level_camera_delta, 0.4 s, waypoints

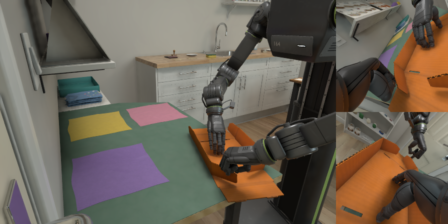R 188 420 710, 0 100 1, -1 1 -100, 81, tips 13 -10 103, 18 89 104, 3 90 105, -10 90 102, -24 88 86. L 170 389 501, -24 96 12, 86 26 -44, 0, tips 18 -37 67, 15 -40 105, 5 -36 62, -8 -33 56, -19 -33 51. Base. Camera 435, 0 37 93, 100 1 0

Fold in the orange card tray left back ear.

R501509503504499499500t500500500i500500500m502493502r500500500l500500500 L516497529500500500500t500500500i500499500m500500500r500500500l500500500 B500500500
